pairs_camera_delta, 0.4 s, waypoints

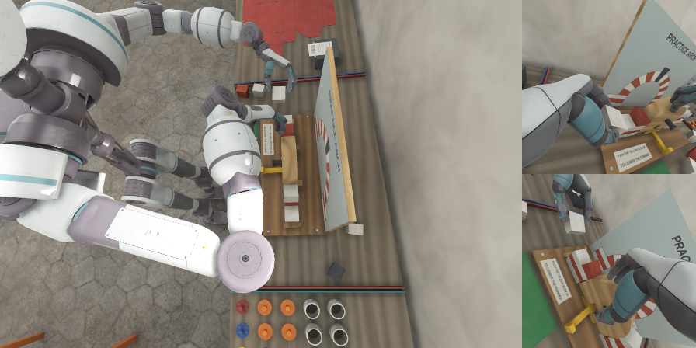R 23 -147 887, 25 57 78, 87 -49 8, 75, tips 21 10 153, 30 105 155, 5 106 155. L 79 -359 1012, 2 96 28, -99 -2 11, 49, tips 21 -22 153, 30 -91 155, 5 -91 155. Base. Camera 1024, -11 -30 -95

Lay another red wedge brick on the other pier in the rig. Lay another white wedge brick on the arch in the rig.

R: position x=-50 y=+79 z=-37 rotation rx=+1.3 ry=-16.2 rz=-23.2 grip=+1 thumb thumb_x=+0 thumb_y=+0 thumb_z=+0 index index_x=+0 index_y=+0 index_z=+0 middle middle_x=+0 middle_y=+0 middle_z=+0 | L: position x=+18 y=+78 z=-52 rotation rx=+4.9 ry=-0.7 rz=-3.0 grip=-15 thumb thumb_x=+2 thumb_y=-20 thumb_z=-4 index index_x=+0 index_y=+12 index_z=-2 middle middle_x=+0 middle_y=+7 middle_z=-2 | base forward=+0 left=+0 turn_left=+0.0
